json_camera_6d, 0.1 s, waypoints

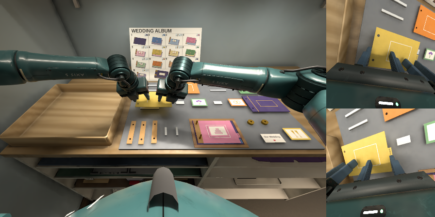R 15 -38 561, -18 34 92, 98 15 13, 51. L -98 -47 570, 16 35 92, 98 -14 -12, 51. Base. Head 0 44. Camera 438, 0 -72 -69
{"right": {"position": [0.015, -0.038, 0.561], "rotation": [0.090, -0.927, 0.364, 0.980, 0.147, 0.134], "gripper": 0.051}, "left": {"position": [-0.098, -0.047, 0.570], "rotation": [-0.088, -0.927, 0.364, 0.983, -0.140, -0.119], "gripper": 0.051}, "base": [0.000, 0.000, 0.000], "head": [0.001, 0.766]}

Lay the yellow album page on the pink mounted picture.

{"right": {"position": [0.102, -0.007, 0.529], "rotation": [0.095, -0.924, 0.371, 0.977, 0.159, 0.146], "gripper": 0.050}, "left": {"position": [-0.002, -0.016, 0.537], "rotation": [-0.083, -0.924, 0.374, 0.980, -0.143, -0.135], "gripper": 0.050}, "base": [0.000, 0.000, 0.000], "head": [-0.002, 0.767]}
